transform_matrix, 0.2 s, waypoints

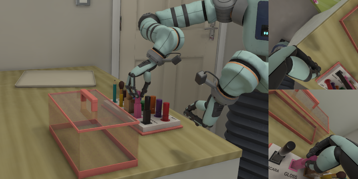R 488 -269 901, 0 0 -100, 85 -52 0, 8, tips 12 29 104, 19 45 104, 5 54 106. L 540 -35 916, -18 -95 -25, -2 -25 97, 0, tips 10 -33 104, 18 -38 104, 3 -42 105. Base. Camera 1196 424 1195, -68 -68 -27, -72 70 4
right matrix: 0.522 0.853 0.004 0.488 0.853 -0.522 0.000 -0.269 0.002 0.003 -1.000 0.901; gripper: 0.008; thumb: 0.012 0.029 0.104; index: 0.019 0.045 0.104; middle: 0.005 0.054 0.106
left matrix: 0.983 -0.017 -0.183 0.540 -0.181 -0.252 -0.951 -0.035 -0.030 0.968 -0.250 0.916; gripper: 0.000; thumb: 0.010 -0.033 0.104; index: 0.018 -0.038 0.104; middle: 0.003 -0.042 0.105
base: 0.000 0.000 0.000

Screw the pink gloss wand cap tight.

right matrix: 0.754 0.656 0.003 0.487 0.656 -0.754 0.000 -0.268 0.002 0.002 -1.000 0.901; gripper: 0.000; thumb: 0.020 0.043 0.099; index: 0.019 0.043 0.103; middle: 0.005 0.043 0.102
left matrix: 0.983 -0.016 -0.183 0.540 -0.181 -0.252 -0.951 -0.035 -0.031 0.968 -0.250 0.916; thumb: 0.011 -0.036 0.103; index: 0.018 -0.040 0.104; middle: 0.003 -0.041 0.104
